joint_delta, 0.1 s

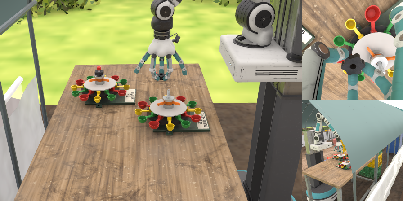R joints -15 8 134 -1 37 -71, 417 94 168, 1 -1 -100, 6 100 -1, 32, tips 0 -24 145, 89 -29 145, 14 20 146, -14 20 146, -96 -32 142. Torso joints 725. Base. Camera 462 1385 722, 0 -89 -46, -100 1 -1

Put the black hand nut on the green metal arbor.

R479494500506508317485t500513494i500500500m495491496r505489495l500500500 B500500500
